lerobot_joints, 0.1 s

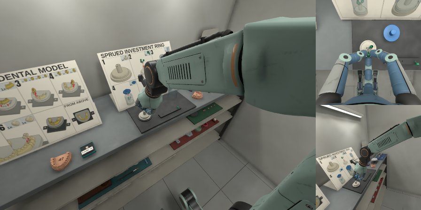R joints 2 -13 116 3 36 116, 459 -8 80, 46 1 -89, -44 -87 -23, 8, tips 0 -12 147, 11 7 147, -10 6 146. Torso joints 70. Base. Camera 79 165 462, 64 -40 -66, -53 -85 0
{"j1.pos": 1.8, "j2.pos": -12.6, "j3.pos": 115.9, "j4.pos": 2.6, "j5.pos": 36.2, "j6.pos": 116.2, "grip.pos": 5, "thumb_x.pos": 0.0, "thumb_y.pos": -11.6, "thumb_z.pos": 147.0, "index_x.pos": 10.7, "index_y.pos": 6.6, "index_z.pos": 147.0, "middle_x.pos": -9.7, "middle_y.pos": 6.0, "middle_z.pos": 146.3, "t1.pos": 69.7, "forward.pos": 0.0, "left.pos": 0.0, "turn_left.pos": 0.0}

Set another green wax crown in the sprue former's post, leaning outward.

{"j1.pos": 2.1, "j2.pos": -12.4, "j3.pos": 116.4, "j4.pos": 3.2, "j5.pos": 35.4, "j6.pos": 115.5, "grip.pos": 3, "thumb_x.pos": 0.0, "thumb_y.pos": -9.8, "thumb_z.pos": 146.2, "index_x.pos": 8.1, "index_y.pos": 5.2, "index_z.pos": 146.3, "middle_x.pos": -9.5, "middle_y.pos": 5.0, "middle_z.pos": 146.0, "t1.pos": 69.7, "forward.pos": 0.0, "left.pos": 0.0, "turn_left.pos": 0.0}
